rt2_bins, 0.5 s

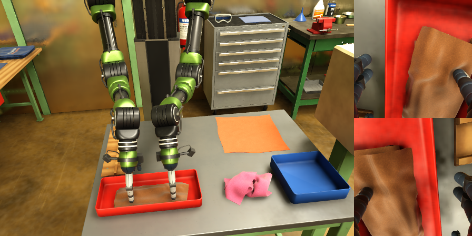R 714 -30 888, -8 0 -100, -100 -3 8, 116, tips 0 -68 146, 12 66 147, -12 66 147. L 703 99 888, -7 -1 -100, 99 15 -7, 117, tips 0 68 145, 12 -66 147, -12 -66 147. Base. Camera 1353 162 1560, -84 -4 -54, -3 100 -4

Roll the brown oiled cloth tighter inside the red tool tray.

0 114 126 128 128 128 128 20 128 128 128 128 128 128 128 128 128 113 126 129 128 128 128 21 128 128 128 128 128 128 128 128 128 128 128 128
